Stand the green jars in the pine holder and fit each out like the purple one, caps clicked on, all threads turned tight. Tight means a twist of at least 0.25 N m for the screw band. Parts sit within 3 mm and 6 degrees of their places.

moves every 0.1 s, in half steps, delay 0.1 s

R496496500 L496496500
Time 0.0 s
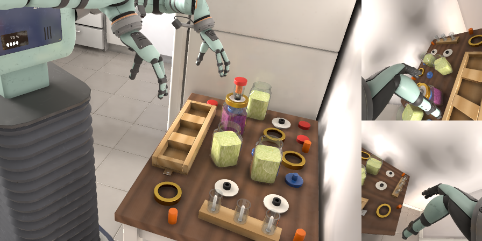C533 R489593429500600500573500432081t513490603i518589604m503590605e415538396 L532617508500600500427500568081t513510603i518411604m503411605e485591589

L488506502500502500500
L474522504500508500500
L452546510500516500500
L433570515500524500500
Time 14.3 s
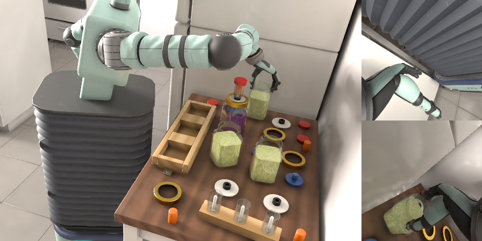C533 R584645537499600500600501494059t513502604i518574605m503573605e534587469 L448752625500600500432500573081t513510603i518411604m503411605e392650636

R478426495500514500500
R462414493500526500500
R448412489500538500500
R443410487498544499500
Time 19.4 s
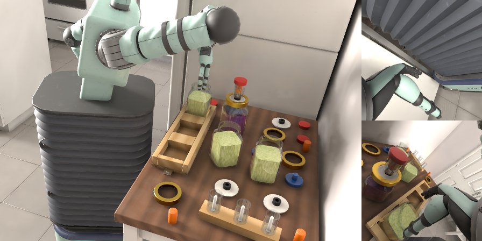C533 R531634521500600500483500402081t512490603i518587605m504588606e531571476 L448752625500600500432500573081t513510603i518411604m503411605e392650636

R561448400498530499500
R562454398498530499500
R563474394498532499500
R566498393499534497500
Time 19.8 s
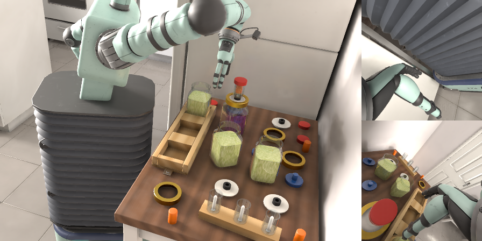C533 R544622501499600501461500408081t512489603i518589604m504589606e519562462 L448752625500600500432500573081t513510603i518411604m503411605e392650636

R566524393499532497500
R565542397498530499500
R562548398496532498500
R561548400496532498500
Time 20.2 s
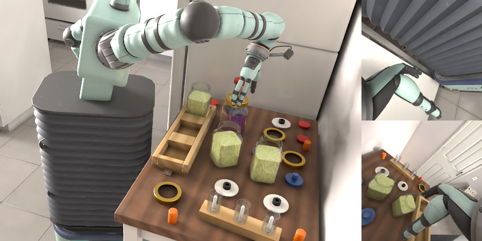C533 R559626478499600502440501420081t512489603i518589604m504589606e516566455 L448752625500600500432500573081t513510603i518411604m503411605e392650636

R555544408496528498500
R548538420497524497500
R536528439499518497500
R522518462498510499500
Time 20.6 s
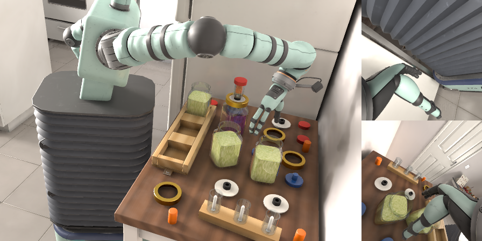C533 R571636458500600501423500436081t512489603i518589604m504589606e521574454 L448752625500600500432500573081t513510603i518411604m503411605e392650636

R510508482496504498500
hold
hold
R498498499500500500500
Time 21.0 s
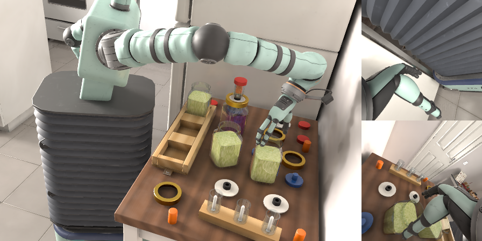C533 R575639452500600500420500440081t512489603i518589604m504589606e523577456 L448752625500600500432500573081t513510603i518411604m503411605e392650636

R498498499
hold
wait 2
R497496501
R498496504
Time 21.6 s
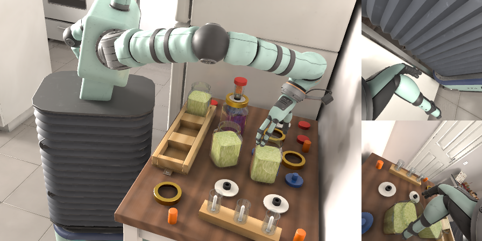C533 R575639452500600500420500440081t512489603i518589604m504589606e523577456 L448752625500600500432500573081t513510603i518411604m503411605e392650636

hold
hold
hold
R497510501t500505501i500495501m500495499
R495524502
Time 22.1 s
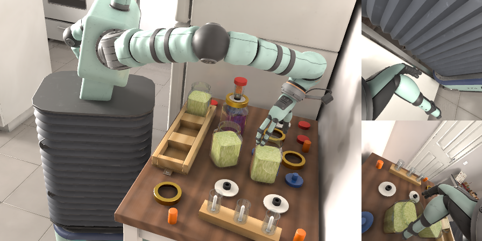C533 R575639453500600500420500440081t512489603i518589604m504589606e523577456 L448752625500600500432500573081t513510603i518411604m503411605e392650636

R497528503t500506501i500495501m500496500
R497524501t500507500i500495500m500494500
R498514499t500506500i500495500m500494500
Rt500506500i500496500
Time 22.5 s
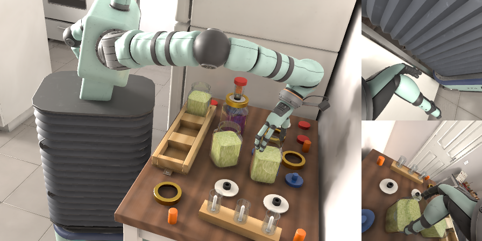C533 R574645453500600500420500440075t513496604i518583606m504584605e524580455 L448752625500600500432500573081t513510603i518411604m503411605e392650636

R497496501t500506500i500496500m499495500
Rt500506500i500496500m499495500
Rt500501500i500496500m500495500
Ri500496500m500495500
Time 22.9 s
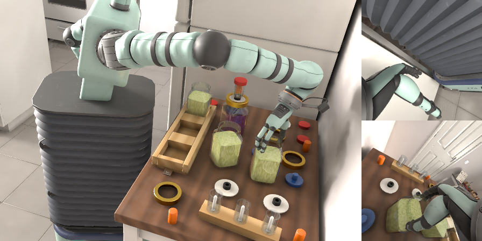C533 R574646453500600500420500440063t513501604i518577605m503577605e524581455 L448752625500600500432500573081t513510603i518411604m503411605e392650636

Ri500495500m500499500
Rt500508501i500498500m500499500
Rt500520500i500492500m500496500
Rt501531497i500486499m500492499
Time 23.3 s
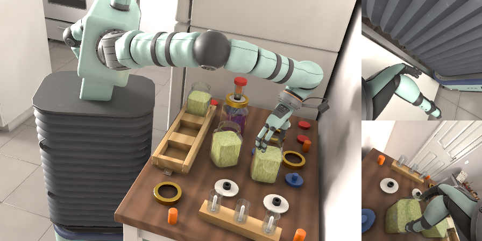C533 R574646453500600500420500440062t513499604i518574605m503574605e524581455 L448752625500600500432500573081t513510603i518411604m503411605e392650636

Rt501533496i499483499m500491499
R496494498m500490499
R496484498i499482499
R497470501m501489499
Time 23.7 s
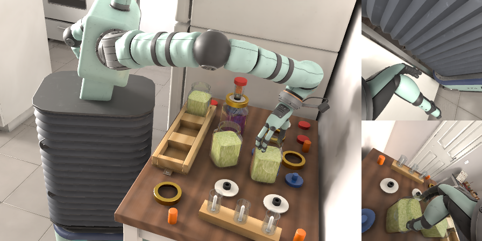C533 R574646453500600500420500440058t513503605i518574605m503575605e524581455 L448752625500600500432500573081t513510603i518411604m503411605e392650636

R497448501t502530496
R497424503
R497406503
R497400503
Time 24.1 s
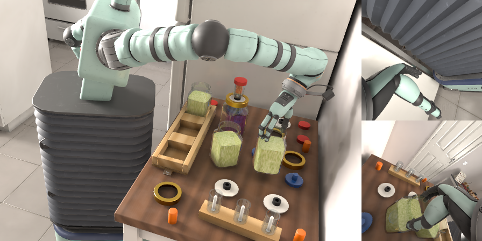C533 R574634453500600500420500440058t513503605i518574606m503575605e523575456 L448752625500600500432500573081t513510603i518411604m503411605e392650636

R494406504
R490416509
R472436521500502500500
R452454536500504500500
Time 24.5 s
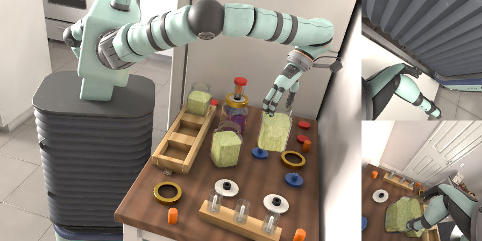C533 R573615454500600500420500440058t513503605i518574606m503575605e520564461 L448752625500600500432500573081t513510603i518411604m503411605e392650636

R434470549500506500500
R422484557500506500500
R418492561500506500500
R417494563501506503500
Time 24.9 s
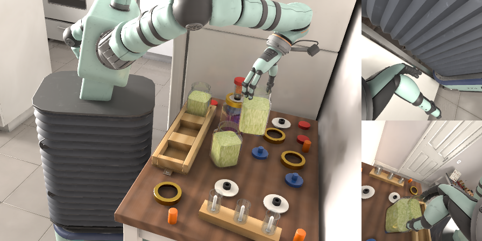C533 R559611465501600500418501443058t513503605i518574606m503575605e511557456 L448752625500600500432500573081t513510603i518411604m503411605e392650636

R417494563501506503500
R418496561501506503500
R418498561502506501500e486508481
R421502560502506501500e494512484
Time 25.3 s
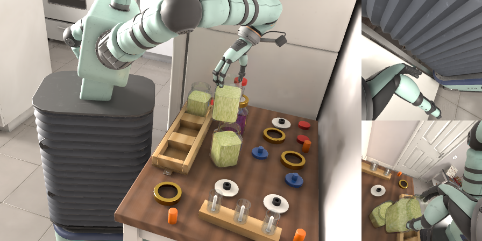C533 R541611478501600500416500446058t513503605i518574606m503575605e504558449 L448752625500600500432500573081t513510603i518411604m503411605e392650636

R428520554501506503500e507526483
R437542547501506503500e519538486
R450558538e522540488
R459562531502504501500e525538493
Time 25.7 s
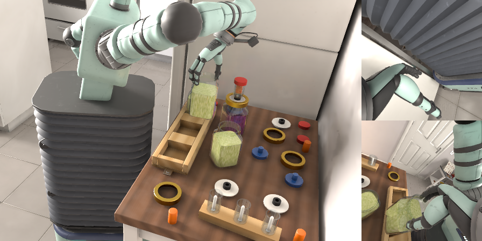C533 R528617488501600499414500449058t513503605i518574606m503575605e505563446 L448752625500600500432500573081t513510603i518411604m503411605e392650636

R466554525e522530498
R472544521e519524501
R479530515502502501500e514520502
R485518509e510514502
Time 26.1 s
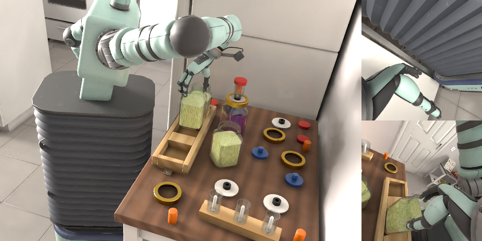C533 R520631494500600499413500451058t513503605i518574606m503575605e510570445 L448752625500600500432500573081t513510603i518411604m503411605e392650636

R491506505e504504502
hold
hold
hold
R498506499
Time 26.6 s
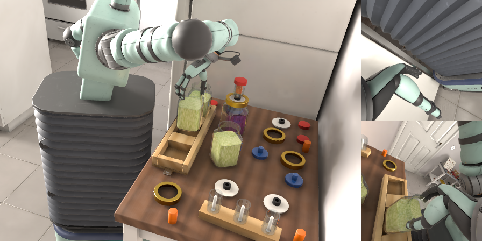C533 R519634495500600500413500451058t513503605i518574606m503575605e511572445 L448752625500600500432500573081t513510603i518411604m503411605e392650636

R500520500500502500500
R499526502
R497526501
R499530497
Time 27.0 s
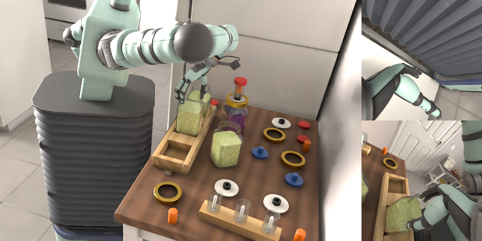C533 R519638495500600500412500452058t512504604i518574606m503575605e513574446 L448752625500600500432500573081t513510603i518411604m503411605e392650636

R504534495501502498500
R503516497500514500500t501530495m500490498
R498498499500522500500
R496494500501516498500
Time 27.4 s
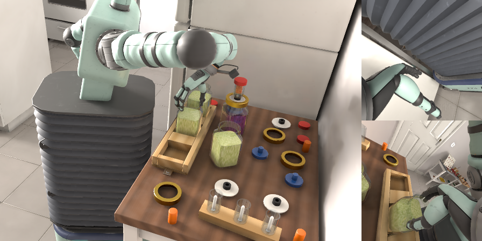C533 R520644495499600500410499456058t512504604i518574606m503575605e514577445 L448752625500600500432500573081t513510603i518411604m503411605e392650636

hold
hold
R499494502
R499498502t502522498i499486499m501491499
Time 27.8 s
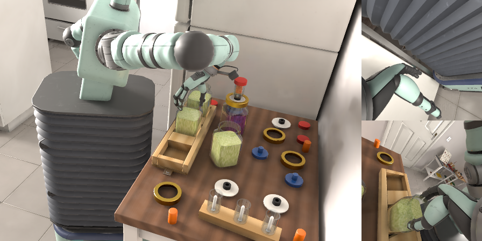C533 R519644495500600500407500463058t511504604i518575606m503576605e513578444 L448752625500600500432500573081t513510603i518411604m503411605e392650636

Rt500507500i500495500m500497500
R497498501t499499500i500501500m500501500
Rt499499500
Rt499499500i500502500m500502500
Rt500498500i500502500m500502500
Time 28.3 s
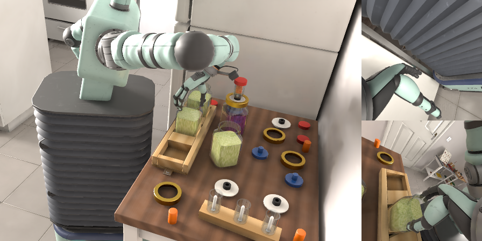C533 R519644495500600500407500463063t511502604i519577605m503577605e514578444 L448752625500600500432500573081t513510603i518411604m503411605e392650636

R497494501t500494500i500506500m500506500
R497484501t501489499i499509500m500510500
R499472497t501489499i499509499m500510500
R505460493i499506499m500507500
R515456485
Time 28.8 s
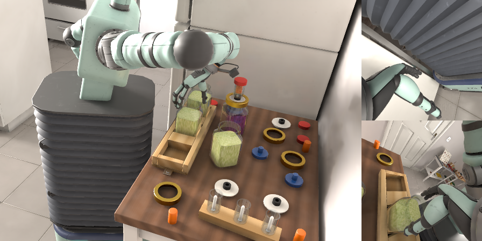C533 R519641495500600500407500463081t512492604i518586605m503586605e512577444 L448752625500600500432500573081t513510603i518411604m503411605e392650636

R538472462500496500500
R558494440500494500500
R571506428500494500500e492490499
R575512423498492499500
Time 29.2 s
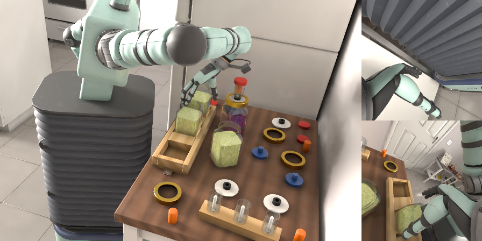C533 R528636487500600501408500461081t512489603i518589604m503589605e509574442 L448752625500600500432500573081t513510603i518411604m503411605e392650636

R569510429498492499500
R560508440498494499500
R542506457497494497500
R528504470
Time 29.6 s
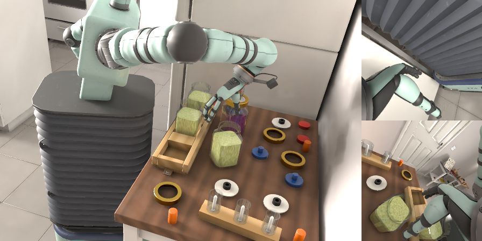C533 R543638472499600501410499456081t512489603i518589604m503589605e509573443 L448752625500600500432500573081t513510603i518411604m503411605e393650636

R512500486
hold
hold
R499510502t500508502i500497501m500497500
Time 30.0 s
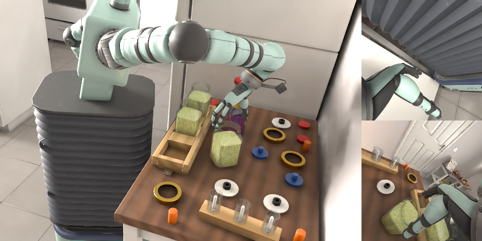C533 R547639468500600500411500455081t512489603i518589604m503589605e510573443 L448752625500600500432500573081t513510603i518411604m503411605e392650636

R499524502t500510501i500495501m500495500
R500528500m500495500
R498526499t500505500i500495500m500495500
R497514501t500505500i500495500m500495500
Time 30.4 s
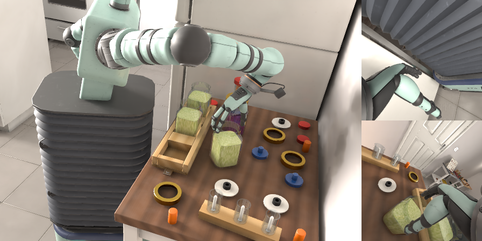C533 R547644468500600500411500455074t512498604i518584605m503585605e511575443 L448752625500600500432500573081t513510603i518411604m503411605e392650636

Rt500506500i500495500m500495500
Rt500506500i500495500m500495500
Rt500506500i500495500m500495500
Rt500501500i500495500m500495500
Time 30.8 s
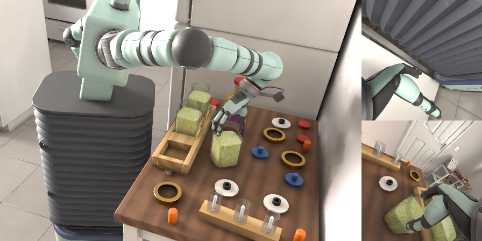C533 R547646468500600500411500455064t512503604i517578605m503580605e512576443 L448752625500600500432500573081t513510603i518411604m503411605e392650636

Ri500501500m500495500
Rt501511500i500494500m500497500
Rt501523499i500487501m500495500
Rt502532495i500481499m500492499
Rm500491499
Rt502530495i499481499m501490499
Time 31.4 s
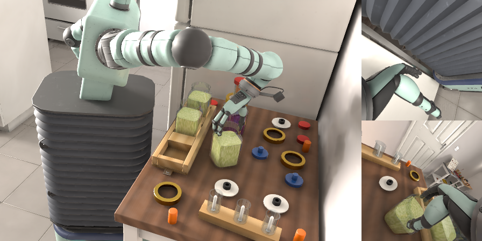C533 R547646468500600500411500455059t513505604i518576605m503577605e512576443 L448752625500600500432500573081t513510603i518411604m503411605e392650636

R496496498
R496486498
R494472500
R485456500500506500500
R470446500500512500500
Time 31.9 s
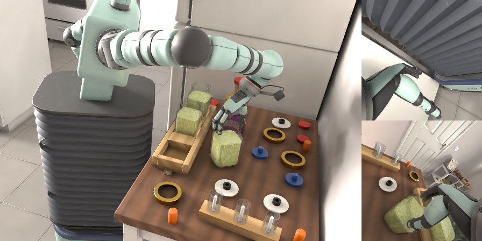C533 R547644468500600500411500455059t513505605i518576605m503577605e511575443 L448752625500600500432500573081t513510603i518411604m503411605e392650636

R451442499500520500500
R432452498500530500500
R417472496499536502500
R412488494501540503500
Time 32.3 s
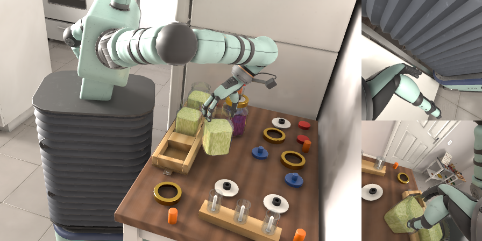C533 R537634467501600500405501469059t513505605i518576605m503577605e501573437 L448752625500600500432500573081t513510603i518411604m503411605e392650636

R415494495501538503500
R421496497499534502500
R434496498500530500500
R446494499499524502500
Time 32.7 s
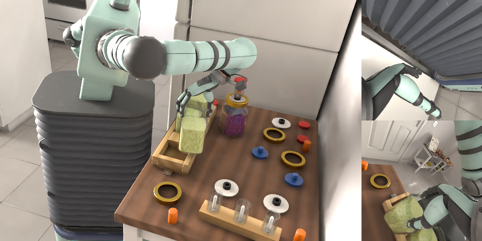C533 R519633466501600500400501497059t513505605i518577605m503577605e485578428 L448752625500600500432500573081t513510603i518411604m503411605e392650636

R461496501499518502500
R471498501499512502500
hold
R495492502502502501500
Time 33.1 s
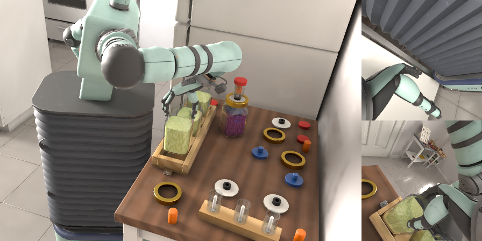C533 R510634465500600499401500511059t513505605i518577605m503577605e476581425 L448752625500600500432500573081t513510603i518411604m503411605e393650636

hold
hold
R499494502
R501498503
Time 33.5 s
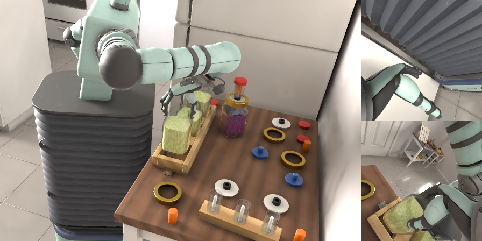C533 R509634465500600500401500512059t513505605i518577605m503577605e475582425 L448752625500600500432500573081t513510603i518411604m503411605e393650636

R501508503
R499518502
R497524501
R497524503
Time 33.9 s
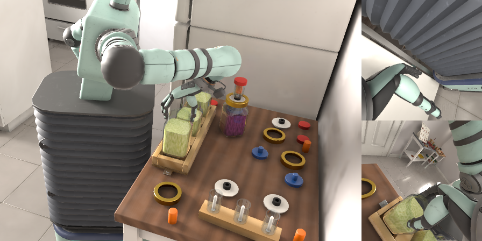C533 R510637465500600500401500512059t513505605i518577605m503577605e476582425 L448752625500600500432500573081t513510603i518411604m503411605e393650636

R497522503
R497518501
R497508501498512499500
R497498503498524499500
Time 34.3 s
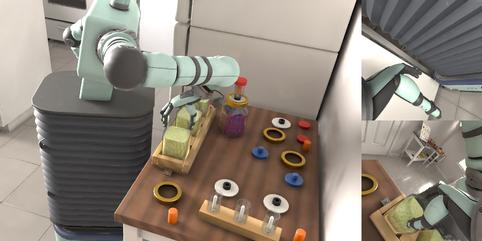C533 R510644465500600500401500512059t513505605i518576605m503577605e477582425 L448752625500600500432500573081t513510603i518411604m503411605e393650636

R499496502500518500500
hold
hold
hold
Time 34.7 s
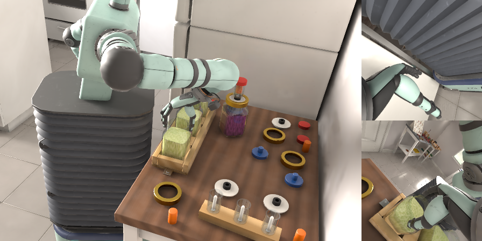C533 R510644465500600500403500523058t512506604i518577605m504577605e476582425 L448752625500600500432500573081t513510603i518411604m503411605e393650636

R499500502t501515499i499490500m500495500
Rt499500500i500499500m500500501
Rt499499500i500501500m500501500
Rt500499500i500501500m500502500
R499498502t500499500i500502501m500502500
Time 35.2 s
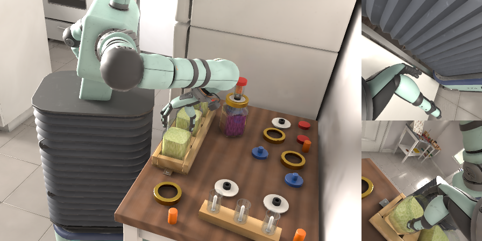C533 R510644465500600500403500523062t512504604i518578605m504578606e476582425 L448752625500600500432500573081t513510603i518411604m503411605e393650636

R499494502t500498500i500502500m500503500
R497486501t500490500i500508500m500508500
R497478501m500506500
R497476501t501494500i499503500m500503500
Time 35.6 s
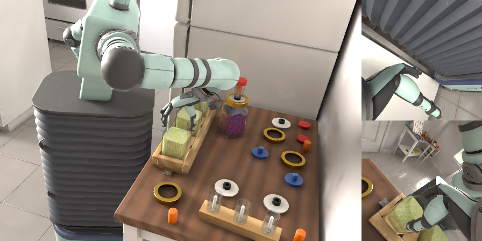C533 R510643465500600500403500523069t512500605i518582606m504582606e476582425 L448752625500600500432500573081t513510603i518411604m503411605e393650636

R497478501i499497500m500498499
R499486502m500498500
hold
hold
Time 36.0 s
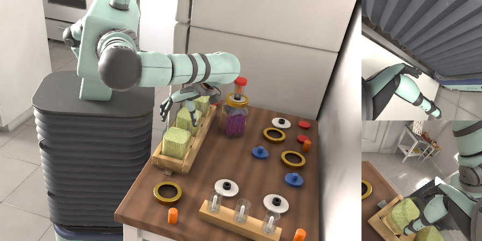C533 R510639465500600500403500523077t513494605i518583606m504584605e475582424 L448752625500600500432500573081t513510603i518411604m503411605e393650636

hold
Rm500499500
Rt500499500i499502500m500486498
Rt500497499i497504499m500465486
Rt500496499i496505499m501456467
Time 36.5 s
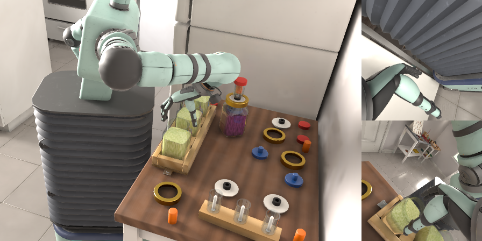C533 R510639465500600500403500523074t513494605i517585605m504576605e475582425 L448752625500600500432500573081t513510603i518411604m503411605e393650636

Rt500496499i496503499m501468461
Rm501485470
Ri499500500
hold
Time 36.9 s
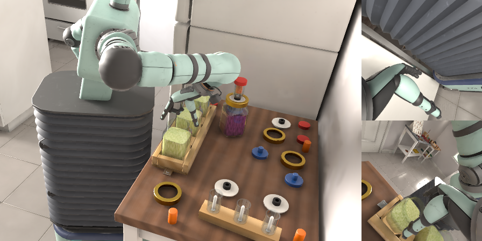C533 R510639465500600500403500523060t513490603i513589604m505537565e475582425 L448752625500600500432500573081t513510603i518411604m503411605e393650636

hold
R516486504t500505501i500495501
R538476507501498498500t500511501i500489501
R573482513501494498500t500512501i500489501
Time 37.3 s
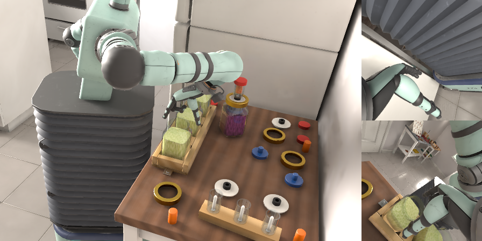C533 R513638466500600500403500523056t513492604i513586605m505536563e476582425 L448752625500600500432500573081t513510603i518411604m503411605e393650636

R603494519500492500500t500513500i500488500e600468540
R614514522498490499500t500511500i500487500e612472553
R614530522499490497500t500511500i500489500e609486561
R610544522501492498500i500492500m500500499e604506563
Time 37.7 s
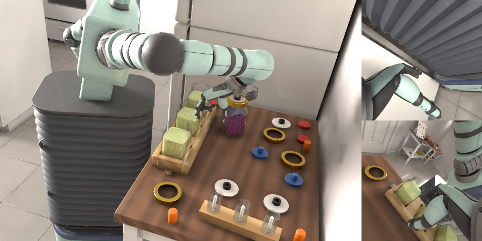C533 R535639470499600500401499517034t513507605i513570605m505536563e496576433 L448752625500600500432500573081t513510603i518411604m503411605e393650636

R606554520499492497500t500501500i500499500
R604560520499490497500t500499500i500498500
R604560520500490496500t501510498i501488498m500500498
R594554518500492496500t500501500i500499500m501500500
